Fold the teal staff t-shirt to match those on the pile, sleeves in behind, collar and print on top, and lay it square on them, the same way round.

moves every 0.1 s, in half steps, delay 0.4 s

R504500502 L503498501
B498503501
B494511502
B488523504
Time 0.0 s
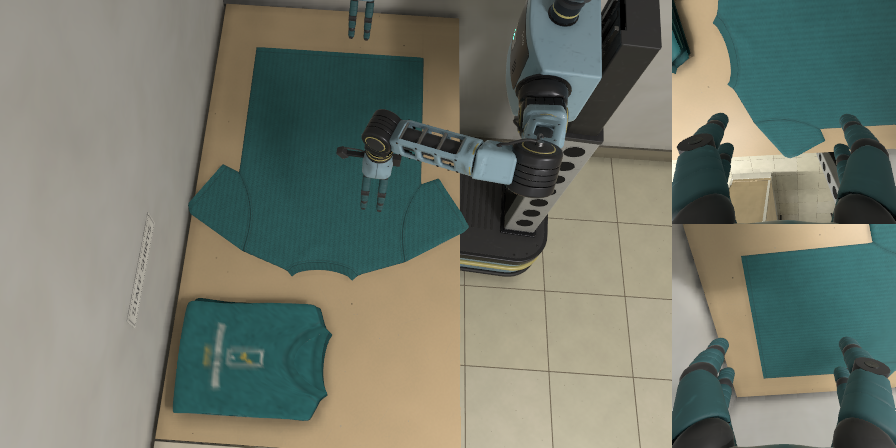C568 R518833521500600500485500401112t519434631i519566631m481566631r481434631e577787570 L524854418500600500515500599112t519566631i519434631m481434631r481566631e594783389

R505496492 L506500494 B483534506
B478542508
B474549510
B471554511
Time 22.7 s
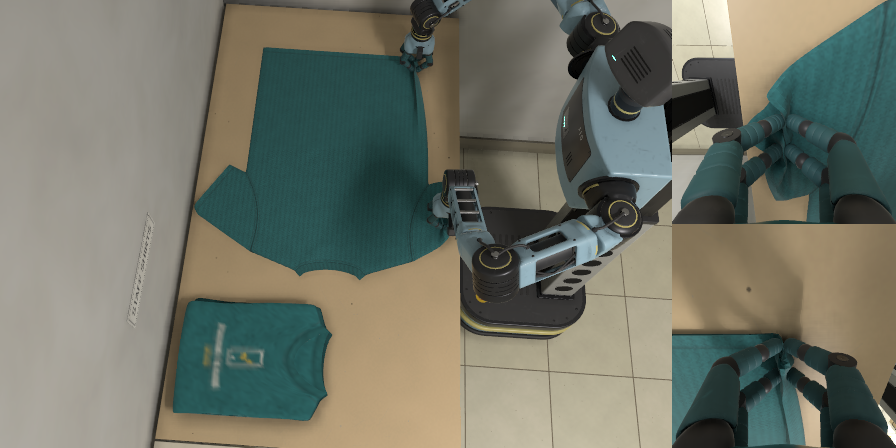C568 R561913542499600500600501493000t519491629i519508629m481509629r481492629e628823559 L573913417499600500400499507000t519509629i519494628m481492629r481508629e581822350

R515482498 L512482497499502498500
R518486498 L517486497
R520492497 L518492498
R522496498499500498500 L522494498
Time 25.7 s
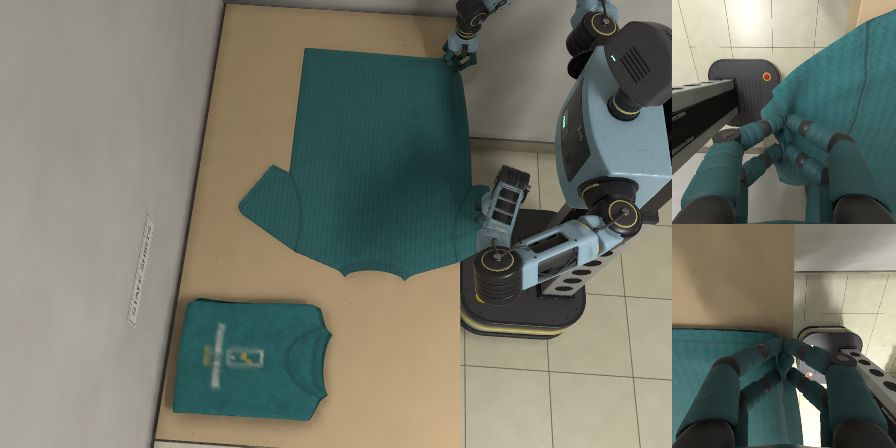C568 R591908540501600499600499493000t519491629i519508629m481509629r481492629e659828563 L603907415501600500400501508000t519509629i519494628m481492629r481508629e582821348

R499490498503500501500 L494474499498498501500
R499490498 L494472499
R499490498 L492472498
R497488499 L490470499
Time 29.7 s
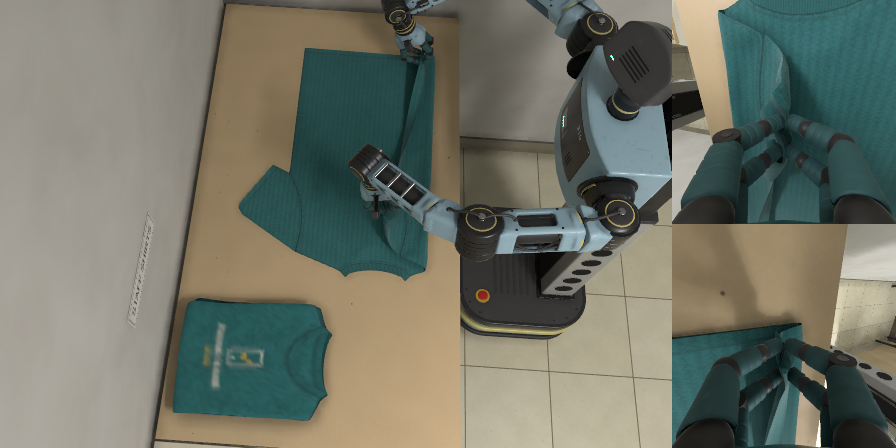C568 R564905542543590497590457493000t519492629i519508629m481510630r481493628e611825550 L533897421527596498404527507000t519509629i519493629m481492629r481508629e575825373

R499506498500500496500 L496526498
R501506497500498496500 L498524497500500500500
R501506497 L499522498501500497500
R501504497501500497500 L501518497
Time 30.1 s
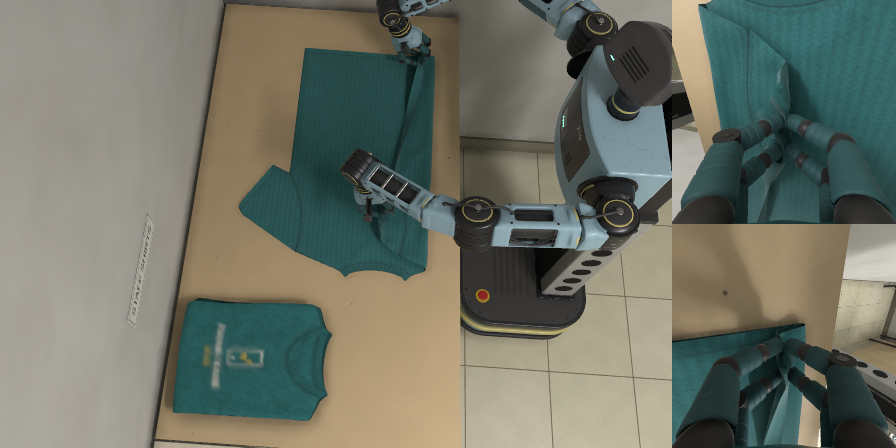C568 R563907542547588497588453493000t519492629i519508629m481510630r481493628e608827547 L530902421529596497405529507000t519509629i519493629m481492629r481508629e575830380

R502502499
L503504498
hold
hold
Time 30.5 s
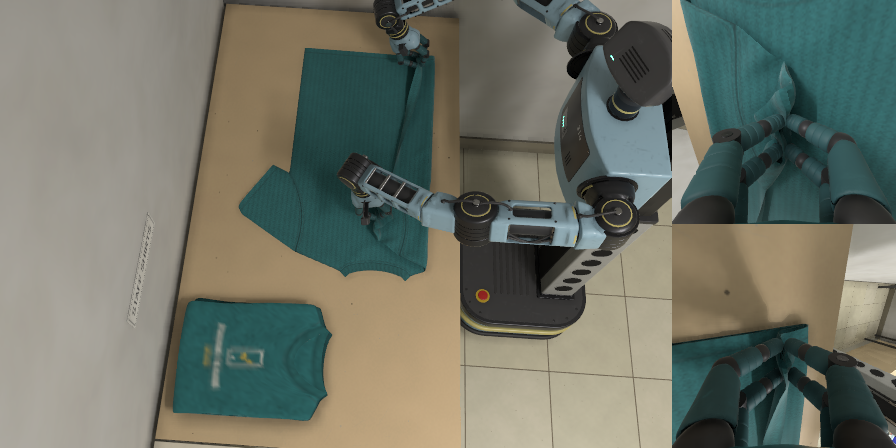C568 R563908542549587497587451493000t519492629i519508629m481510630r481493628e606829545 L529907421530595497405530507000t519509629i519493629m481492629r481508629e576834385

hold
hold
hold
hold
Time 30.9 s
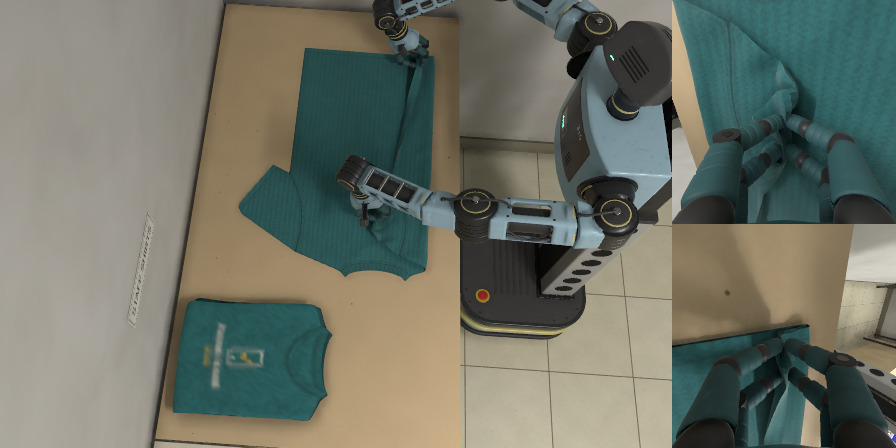C568 R563909542550587497586450493000t519492629i519508629m481510630r481493628e606829545 L529909422531595497405531507000t519509629i519493629m481492629r481508629e577835386

R502498496
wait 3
R502496499499500503500t500519490i500470480m500468479r500529481 L503498498499500503500i500529480m500530479r500470479
R501496497499500506500t500511495i500480489m500479488r500519490 L501498497500500504500t500488494i500519489m500520489r500480489
R499496498501500509500t500498500i500498498m500497497r500501499 L501496497501500506500t500501500i500501499m500502499r500498499
R499496498501500509500t500490503i500510502m500509501r500489503 L501496497501500506500t500509502i500489502m500490502r500510502
R499496498501500509500t500487503i500513502m500511501r500486503 L501496497501500506500t500512502i500485502m500487502r500514502
R499496498499500510500t500488502i500513502m500512502r500485503 L501498497501500506500
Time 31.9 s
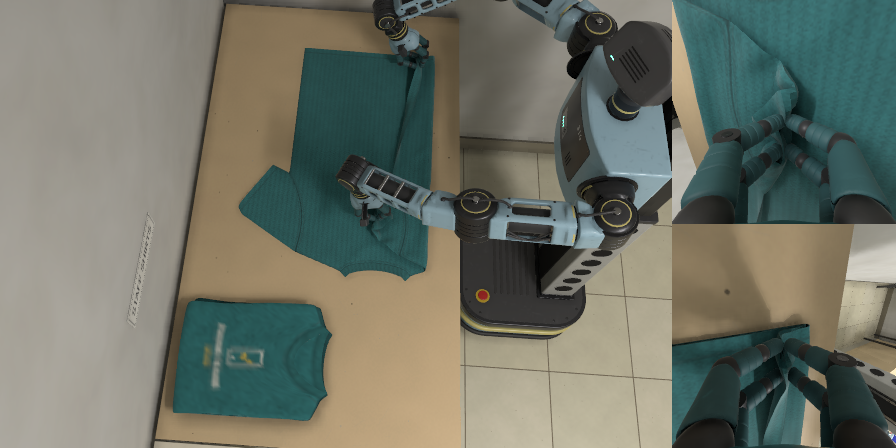C568 R563909542550587497587450493000t519492629i519508629m481510630r481493628e606829545 L529909422530595497405531507000t519509629i519493629m481492629r481508629e577835386

R499498498499500510500i500509501m500509501r500490501 L501498497501500506500t500507500i500490501m500491501r500510501
R499498498502500511500t500496500i500506500 L499498498500500507500t500505500i500494500m500494500r500506500
R499496498501500509500t500497500i500504500m500504500r500497500 L499498498500500507500t500504500i500496500m500495500r500504500
R499496498501500509500t500495500i500505500m500505500r500496500 L499498498501498506500t500505500i500495500m500494500r500505500
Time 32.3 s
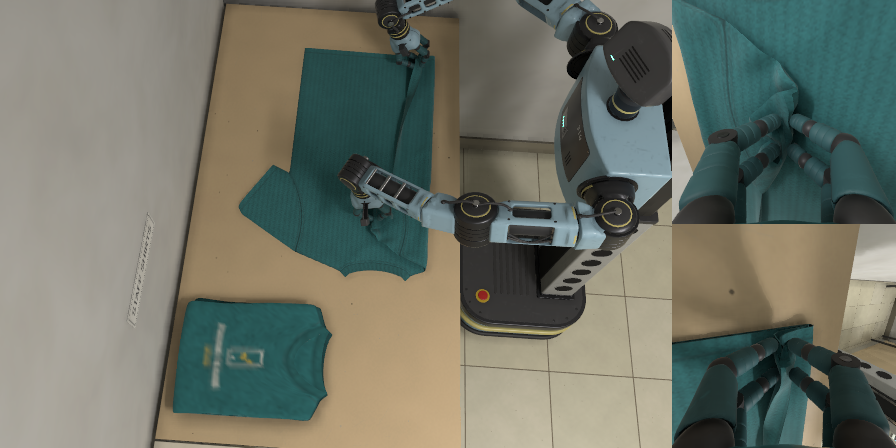C568 R562909542545589497589455493014t519484631i519514630m481515630r481486630e608828547 L528908422527596498404527507013t519516631i519486630m481486630r481514630e576834383

R499496498499500510500 L499498498501500506500m500496500
R499496498499500510500t500495500i500505500m500505500r500495500 L501496497501500506500t500505500i500495500m500495500r500505500
R499496498502500511500 L501496497501500506500r500504500
R499498498501500509500 L501498497501500506500
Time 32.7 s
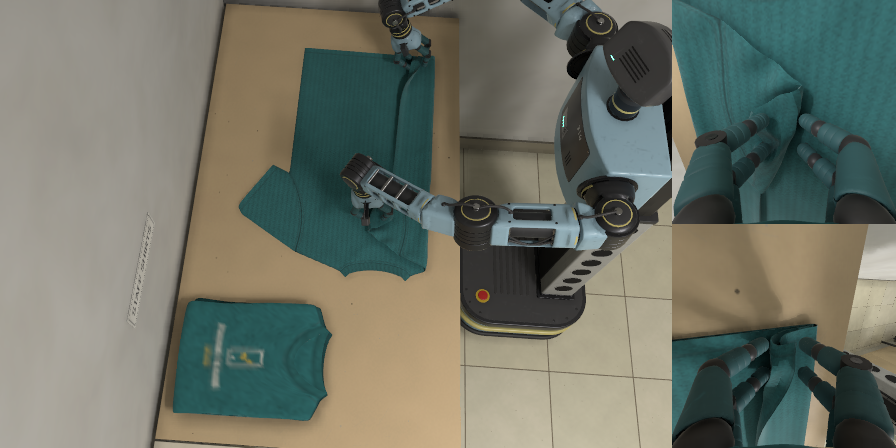C568 R561909542539592497592461493031t519476631i519524631m481524631r481476631e610827549 L528908422523597498403523507031t519524631i519476631m481477631r481524631e576833381

R499498498 L502498499500500504500
R502498499499500503500
hold
hold
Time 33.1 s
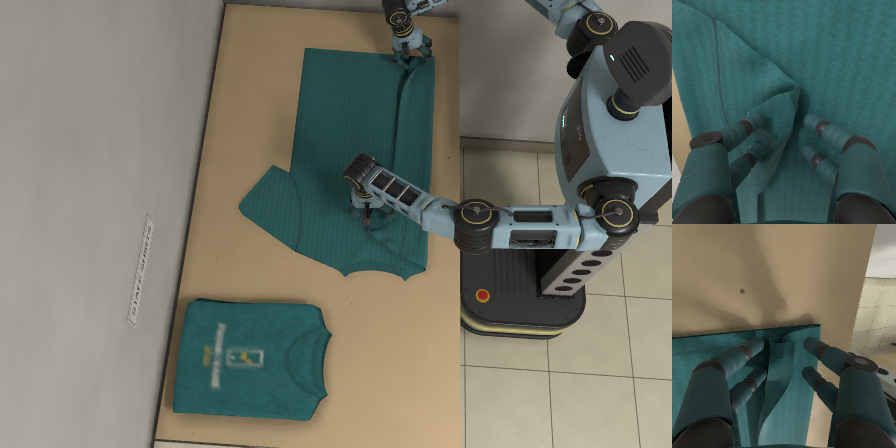C568 R561908542534594497594466493041t519471631i519529631m481529631r481472632e613826551 L527908422519598499402519507041t519529631i519472631m481471631r481528631e576832378

hold
R503498498500500504500 L502500496500500504500
R503500498501500509500 L502502496501500509500
R503502498501500513500 L502502496500500512500
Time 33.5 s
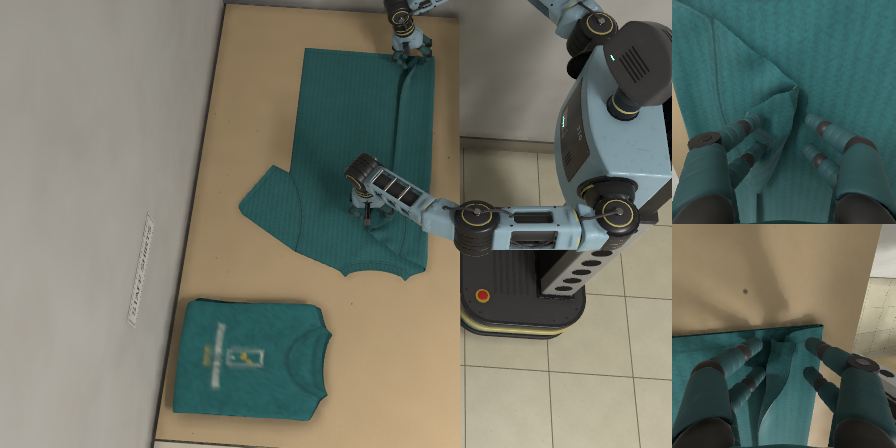C568 R560908542531595497595468493043t519470631i519530631m481530631r481471631e614826552 L527908422517598499402517507043t519530631i519471631m481471631r481530631e576831378

R504502500502500515500e520490513 L503500498501500513500
R506502499502500518500 L503500498502500515500
R506500499502500518500 L502502499502500515500
R505500497501500521500 L501502497502500515500
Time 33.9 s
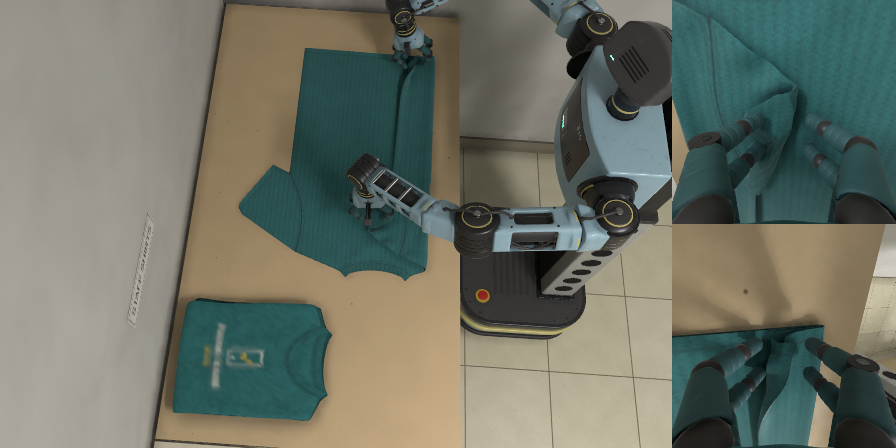C568 R560909542528596498596472493043t519470631i519530631m481530631r481471631e615826552 L526908422514599499401514507043t519530631i519471631m481470631r481530631e575831376

R503500498501500521500 L501500497502500518500
R503500498502500522500 L501500497502500518500
R503500498502500522500 L501500497502500515500e500486488
R503500498501500521500 L496498498503500512500
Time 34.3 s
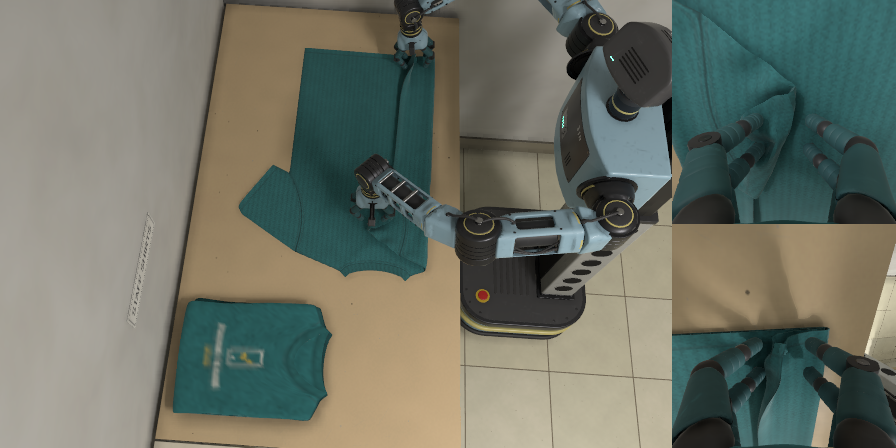C568 R561909542518598499598482493043t519470631i519530631m481530631r481471631e620824555 L526909422505600499400505507043t519530631i519471631m481470631r481530631e575829371

R502498499500500519500 L490496499502500511500
R497498499501500516500 L487498501501500509500
R492496498501500513500 L484498501501500509500
R486496497500500512500 L478496499501500509500
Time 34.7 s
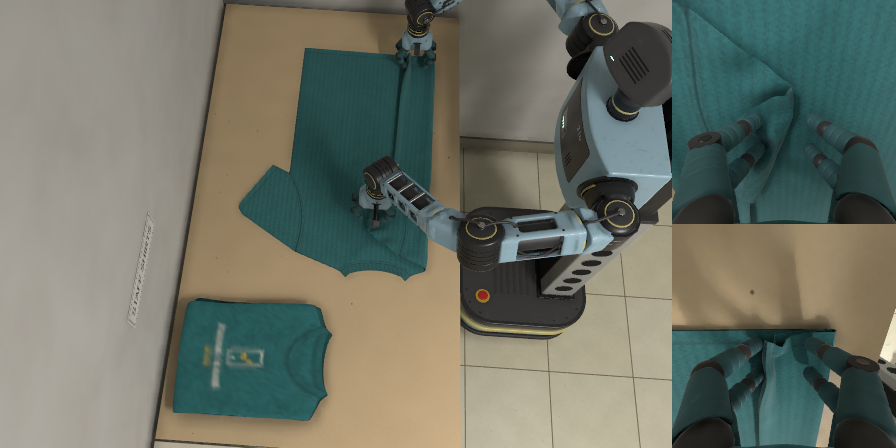C568 R561910542504600500600496493043t519470631i519530631m481530631r481471631e626824558 L526909422495600501400495507043t519530631i519471631m481470631r481530631e576827368

R481494500500500512500 L476496499502500511500
R478494499500500512500 L472496501500500512500
R475494501501500513500 L471496499500500512500
R475496501501500513500 L471496499500500512500
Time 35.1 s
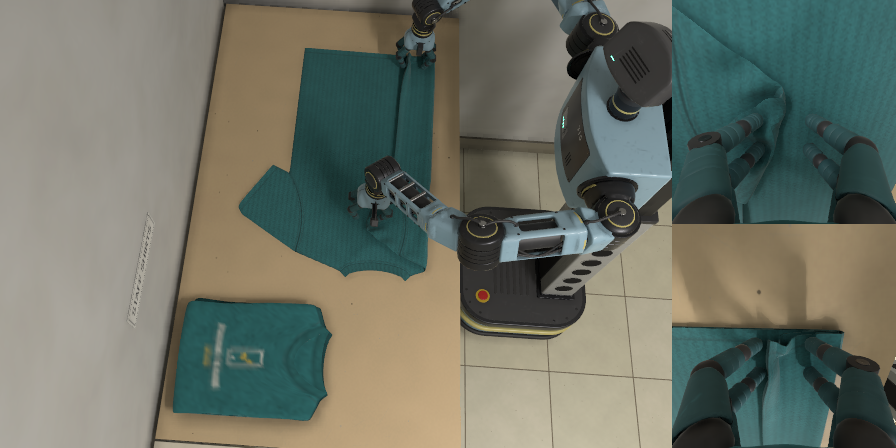C568 R559909543495600501600505493043t519470631i519530631m481530631r481471631e631824560 L523909422489599501401489507043t519530631i519471631m481470631r481530631e576826367

R475496501501500513500 L472496501502500511500
R476496499502500511500 L472498501501500509500
R476496499501500509500 L472498501501500509500
R474496500 L474498500501500509500
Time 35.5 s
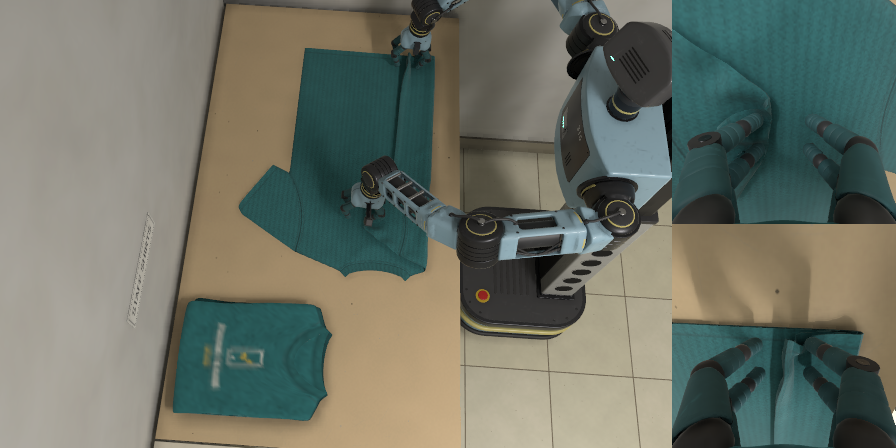C568 R555909543487599501599513493043t519470631i519530631m481530631r481471631e631825560 L517908422483598501402483507043t519530631i519471631m481470631r481530631e576826369

R474496500500500504500 L474498500501500509500
R474496500500500504500 L474498500500500507500
R474496500501500506500 L474498500501500506500
R474498500501500506500 L477496500503500508500
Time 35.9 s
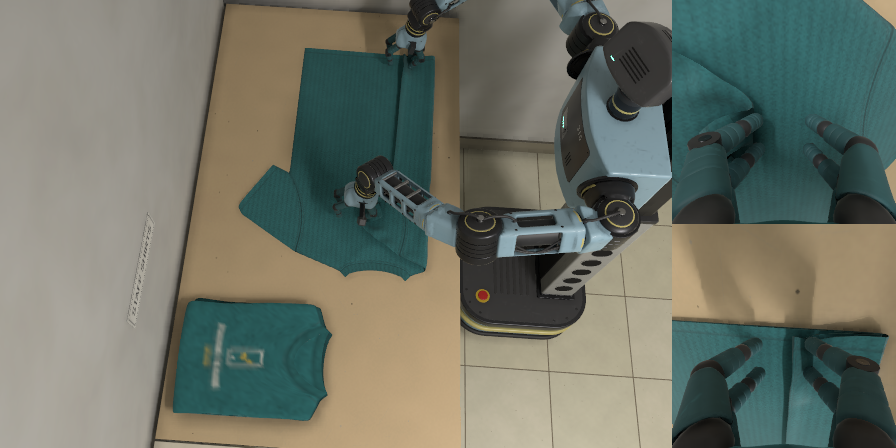C568 R550908543481598501598519493043t519470631i519530631m481530631r481471631e629825560 L512908423478597502403478507043t519530631i519471631m481470631r481530631e575827371

R474498500 L477496500501500509500
R476496499500500504500 L478498499500500507500
R477494500500500504500 L480498498500500507500
R477492500 L481492500501500506500
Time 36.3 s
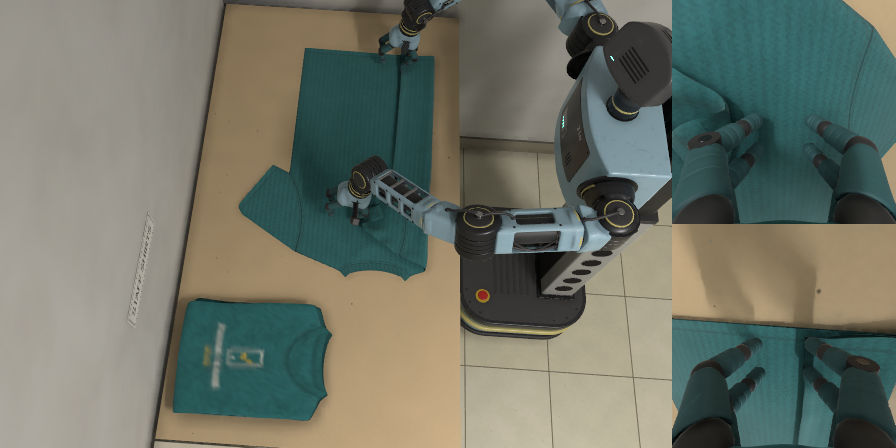C568 R545908544479598502597521493043t519470631i519530631m481530631r481471631e626825558 L506908423474596502404474507043t519530631i519471631m481470631r481530631e575828374

R478486499 L483486499501500506500
R478480499 L486480500501500506500
R480474498 L487474499500500507500
R481470500e483488492 L487470499
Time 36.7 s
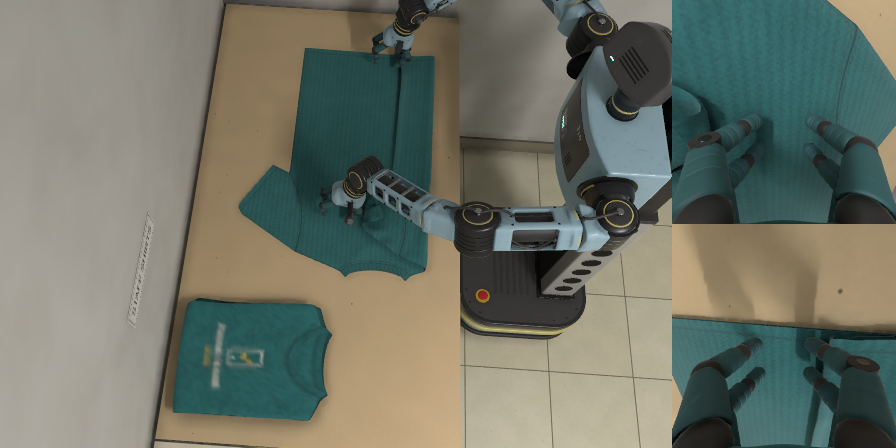C568 R540908544477597502597524493043t519470631i519530631m481530631r481471631e623825557 L502907424470595502405470507043t519530631i519471631m481470631r481530631e575829376

R483466499e486488492 L489468497500500504500
R484466501e485490491 L492466498500500504500
R486468500e487488491 L493468500500500504500
R486468500e489492493 L494468499500500504500
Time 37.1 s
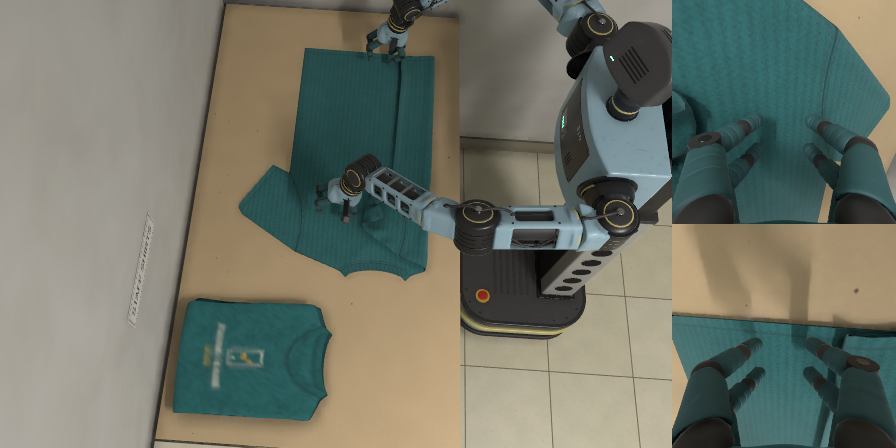C568 R536905544476597502597524493043t519470631i519530631m481530631r481471631e620825556 L499904424466594503406466507043t519530631i519471631m481470631r481530631e575828377

R487472499e489496493 L494472499500500504500
Re492500495 L498480497
R498490497
hold
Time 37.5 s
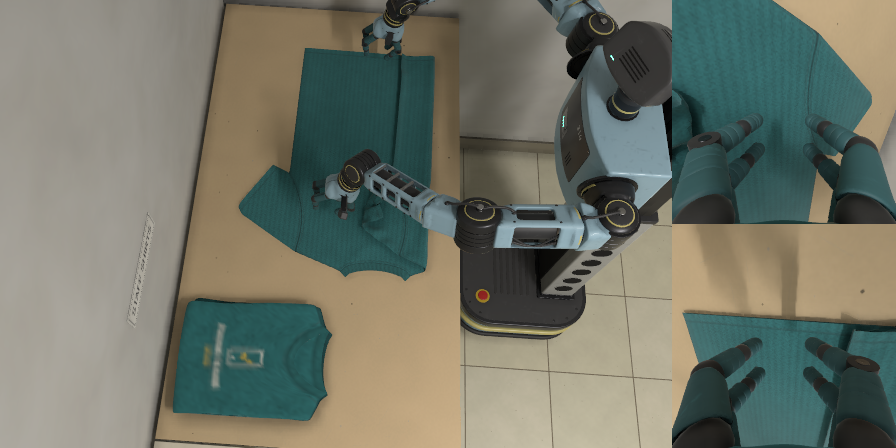C568 R532899545476597502597524493043t519470631i519530631m481530631r481471631e619822555 L497898424464593503407464507043t519530631i519471631m481470631r481530631e575826377

hold
hold
L527500502501504502500
L552500503501510502500
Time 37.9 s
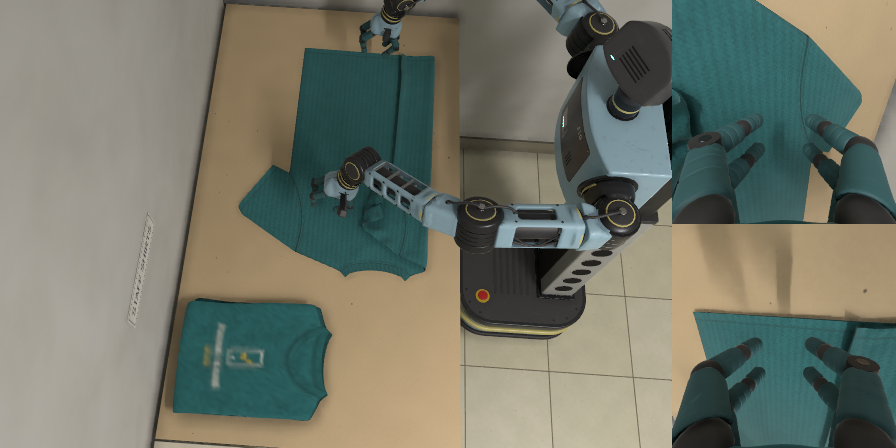C568 R531896545476597502597524493043t519470631i519530631m481530631r481471631e618822554 L496895424462593503408462507043t519530631i519471631m481470631r481530631e575824376

L569498504501514502500
L570498503501514502500
L568500503501516502500
L565502502501516502500
L562502501501516502500
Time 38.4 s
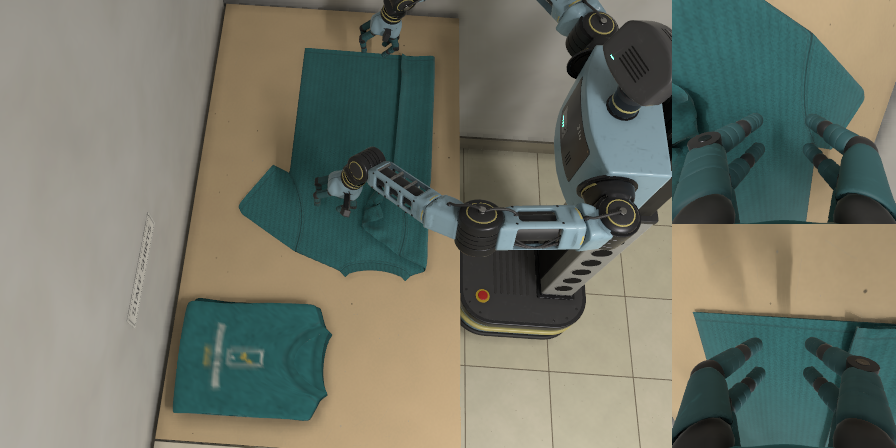C568 R531896545476597502597524493043t519470631i519530631m481530631r481471631e618822554 L499895425462592504408461509043t519530631i519471631m481470631r481530631e575822373

L559502501501514502500
L557502500501514502500
L553502498501514502500
L553504495500512500500
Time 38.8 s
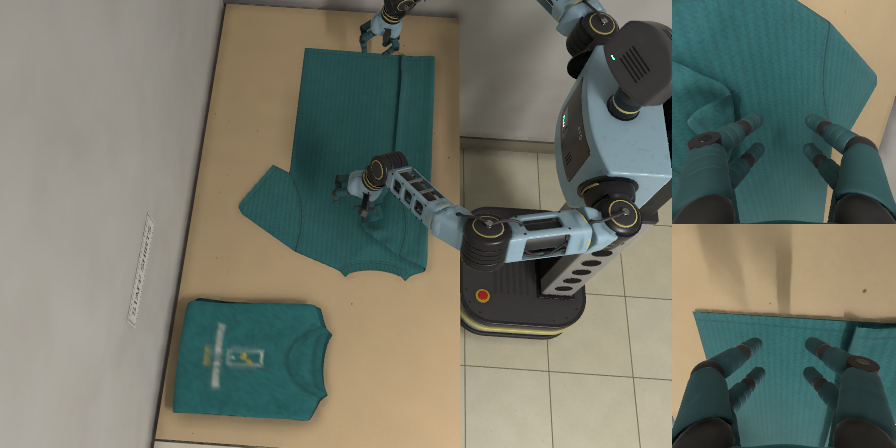C568 R531896545476597502597524493043t519470631i519530631m481530631r481471631e618822554 L511895426460591508410460518043t519530631i519471631m481470631r481530631e577818364

L553508495e507490484
L552514496
L549520495500500500500
L540524496500500500500
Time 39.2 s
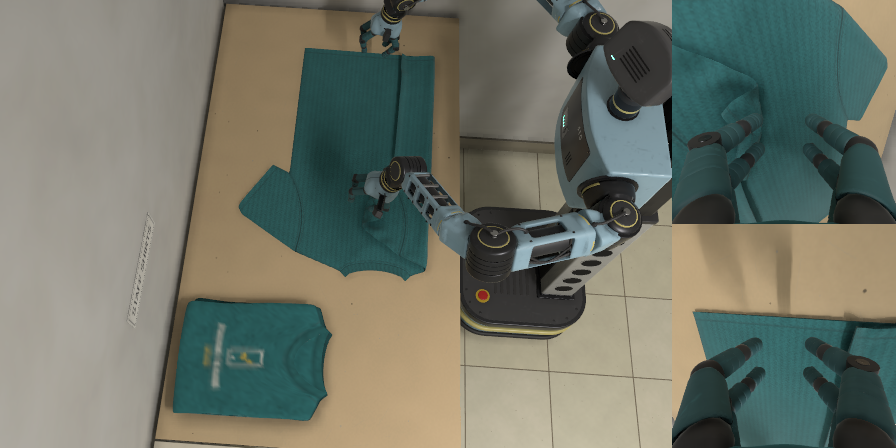C568 R531896545476597502597524493043t519470631i519530631m481530631r481471631e618822554 L521896426460591512413458525043t519530631i519471631m481470631r481530631e578816358

L528526496
L515528498
L506530499
R502498499 L503530501
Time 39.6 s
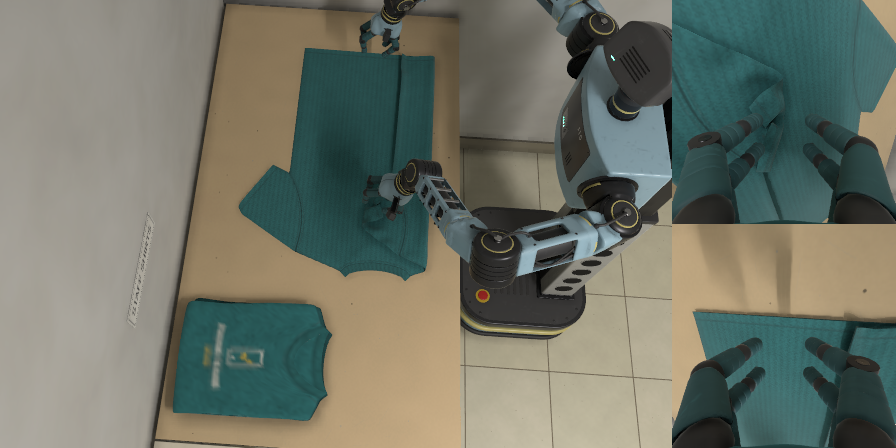C568 R531896545476597502597524493043t519470631i519530631m481530631r481471631e618822554 L530898425460591513414458528043t519530631i519471631m481470631r481530631e579814355

L503528501
L502518499
L499510498
L494502501
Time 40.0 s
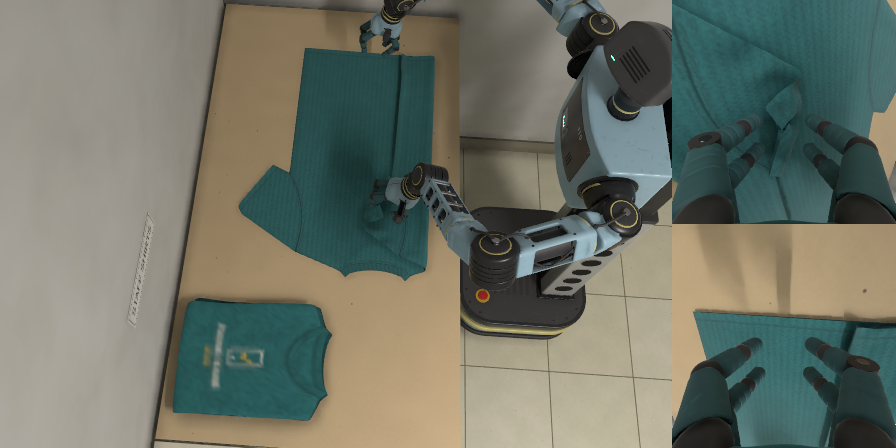C568 R531896545476597502597524493043t519470631i519530631m481530631r481471631e618822554 L534903425460591513414458528043t519530631i519471631m481470631r481530631e579817354

L490500504
L484498505
L480498506
L475498506
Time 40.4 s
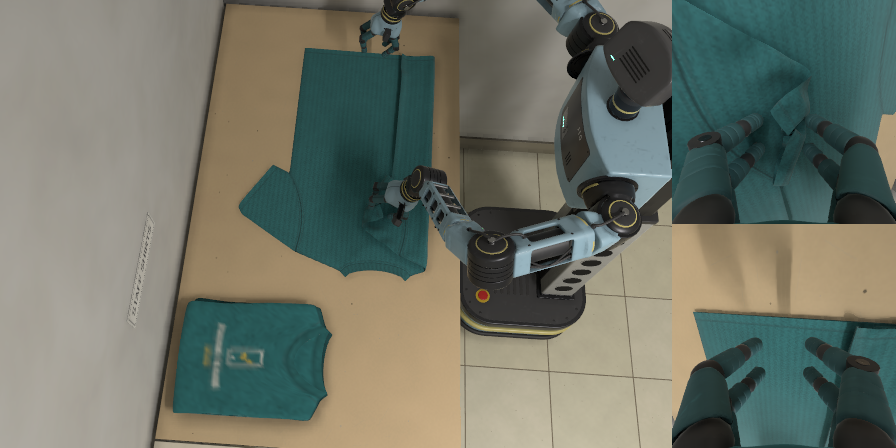C568 R531896545476597502597524493043t519470631i519530631m481530631r481471631e618822554 L533907426460591513414458528043t519530631i519471631m481470631r481530631e579819356

L471498506
L469498507
L468498508
L468498508
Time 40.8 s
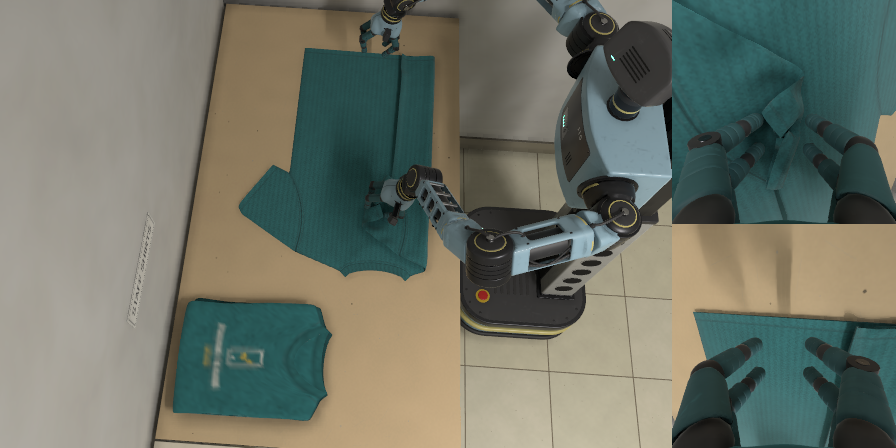C568 R531896545476597502597524493043t519470631i519530631m481530631r481471631e618822554 L531907427460591513414458528043t519530631i519471631m481470631r481530631e578820357

L468498508e494504525
L470498509
L472498508
L474500507
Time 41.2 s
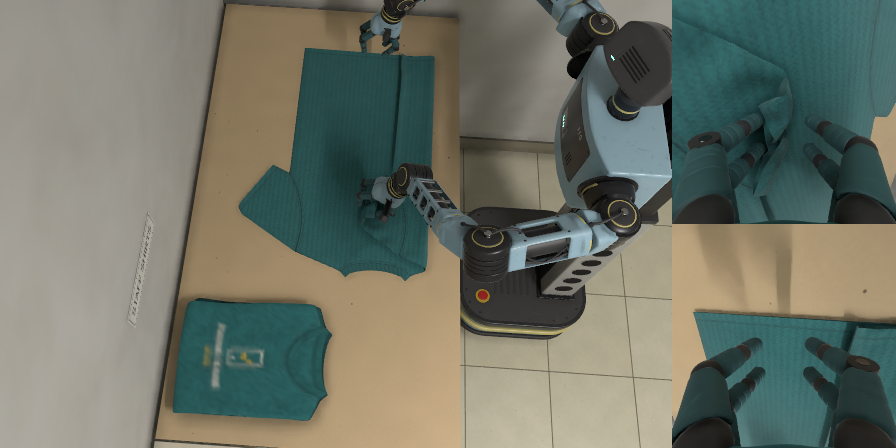C568 R531896545476597502597524493043t519470631i519530631m481530631r481471631e618822554 L525907428460591513414458528043t519530631i519471631m481470631r481530631e577821360

L474500507
L474498507
L472498508
L472498508
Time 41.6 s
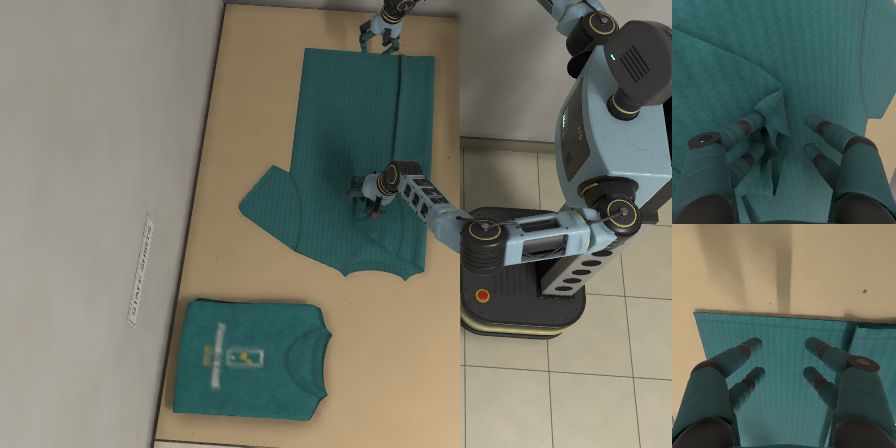C568 R531896545476597502597524493043t519470631i519530631m481530631r481471631e618822554 L519907430460591513414458528043t519530631i519471631m481470631r481530631e576822364

L472498508
L473498510
L474498507
L475498506
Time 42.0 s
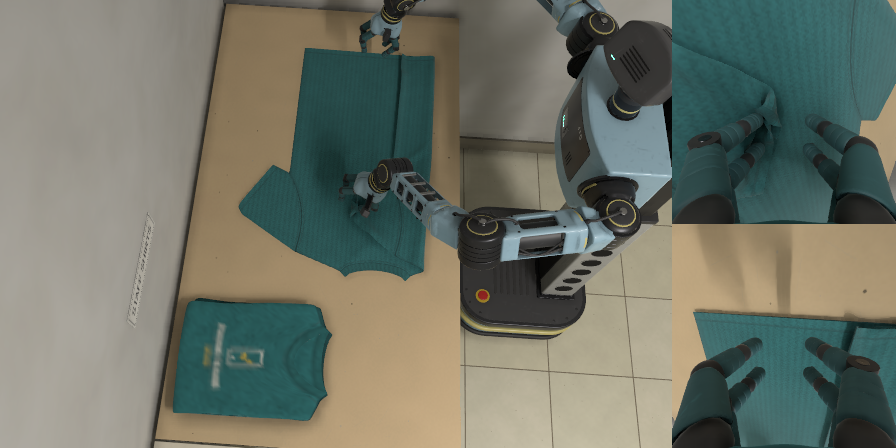C568 R531896545476597502597524493043t519470631i519530631m481530631r481471631e618822554 L514907432460591513414458528043t519530631i519470631m481470631r481530631e576824368

L475498506
L475498506
L477498505
L479490501
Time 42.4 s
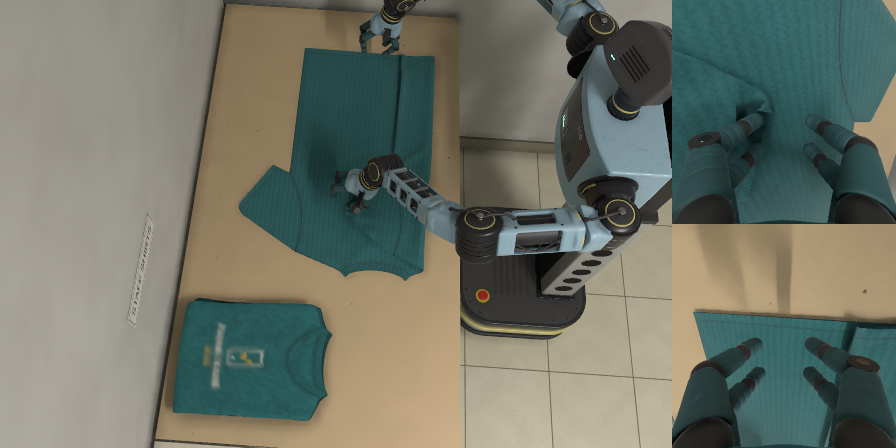C568 R531896545476597502597524493043t519470631i519530631m481530631r481471631e618822554 L508907434460591513414458528043t519530631i519470631m481470631r481530631e575826372

L481480500
L481468500
L480460498
L482452497
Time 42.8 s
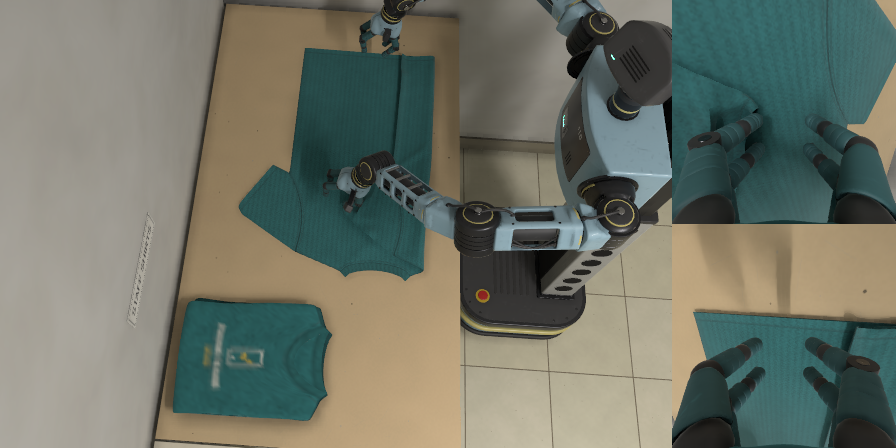C568 R531896545476597502597524493043t519470631i519530631m481530631r481471631e618822554 L504907435460591513414458528043t519530631i519470631m481470631r481530631e575829376

L483452496
L491466496
L496482498
hold
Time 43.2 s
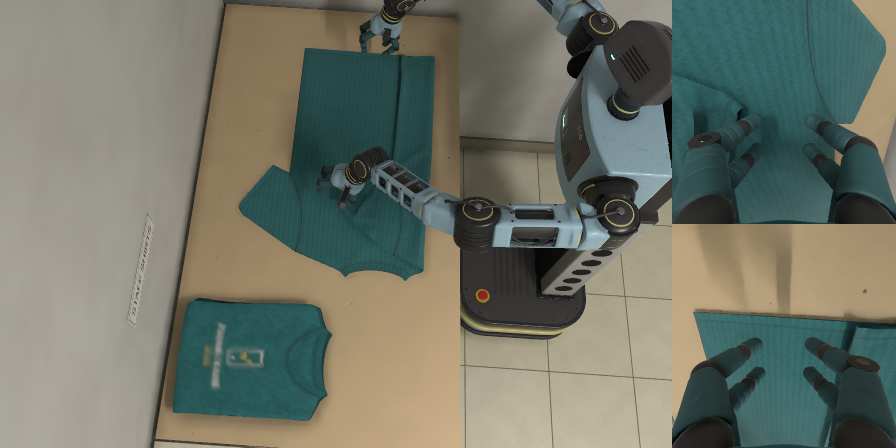C568 R531896545476597502597524493043t519470631i519530631m481530631r481471631e618822554 L500903436460591513414458528043t519530631i519470631m481470631r481530631e575828379

hold
hold
R503498498 L505498497
B501500500
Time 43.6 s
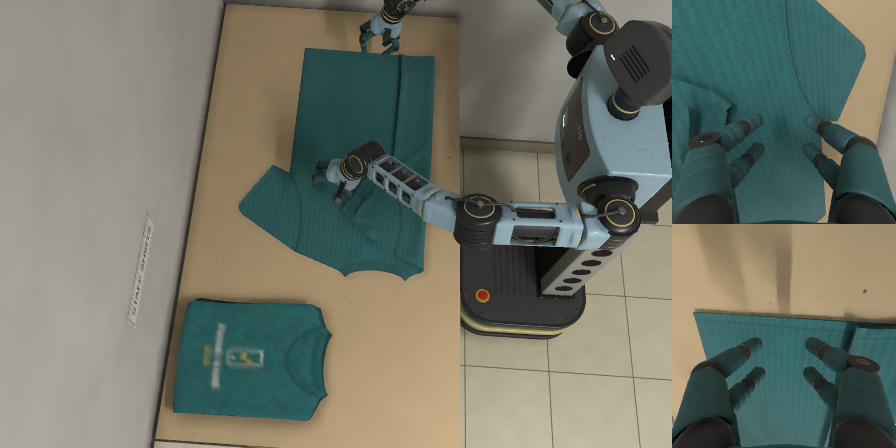C568 R531896545476597502597524493043t519470631i519530631m481530631r481471631e618822554 L497897435460591513414458528043t519530631i519470631m481470631r481530631e575826379

R506498499 L508498497 B502500500
R508498497 L508500497 B503500500
R511498498 L510500496 B504500500
R512498497 L512498497 B504500500
R515498498 L517498497 B505500500
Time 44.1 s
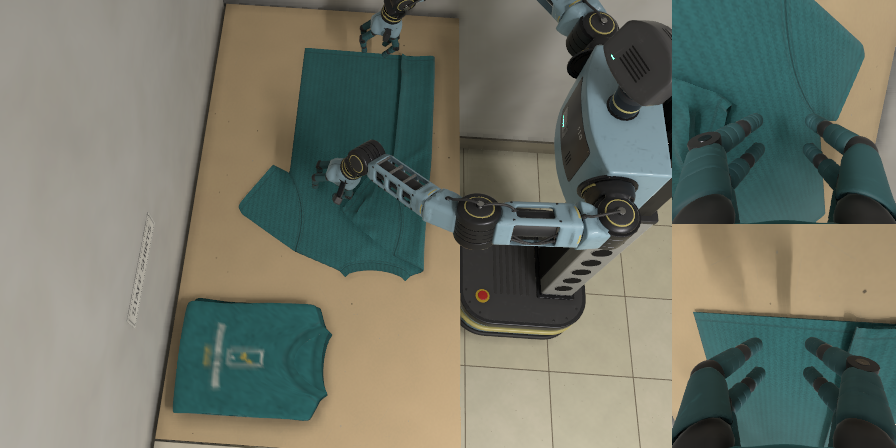C568 R531896545476597502597524493043t519470631i519530631m481530631r481471631e618822554 L497896435460591513414458528043t519530631i519470631m481470631r481530631e575826379

R518498496 L520498497 B507500500
R518498496 L520500497 B508500500
R520498497 L520500497 B508500500
R522498498 L521498496 B509500500
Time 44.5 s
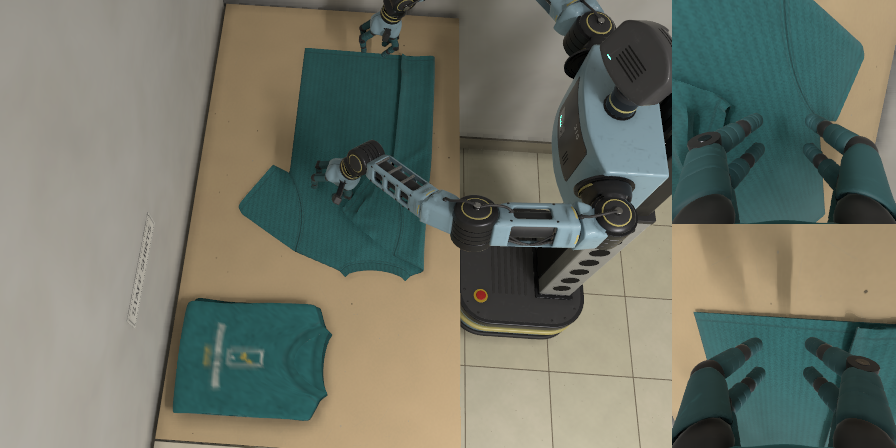C568 R531896545476597502597524493043t519470631i519530631m481530631r481471631e617822555 L497896435460591513414458528043t519530631i519470631m481470631r481530631e573825378

R527498497 L526498496 B510500500
R528498496 L527498495 B510500500
R527498495 L528500496 B511500500
R530498495 L530498495 B512500500
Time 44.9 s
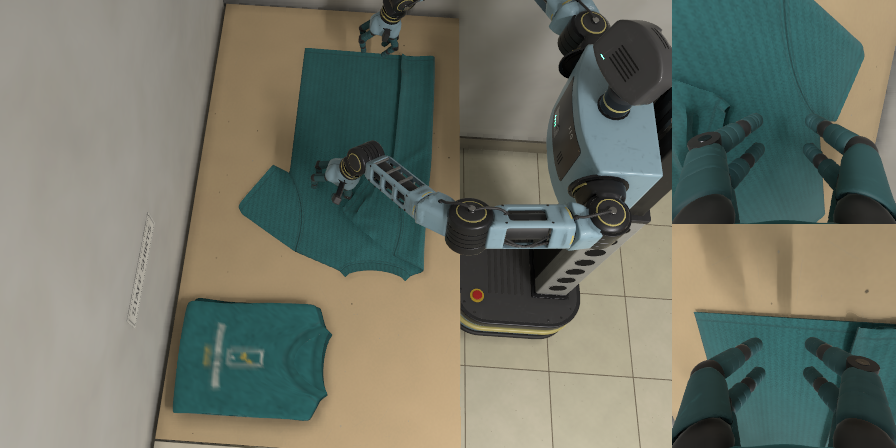C568 R530896545476597502597524493043t519470631i519530631m481530631r481471631e617822557 L497896435460591513414458528043t519530631i519470631m481470631r481530631e570824375

R530498495 L533500496e501484490 B513500500
R533498496 L533500496e503484486 B513500500
R535498495500500500500 L535498495 B514500500
R537498496 L537498496 B514500500
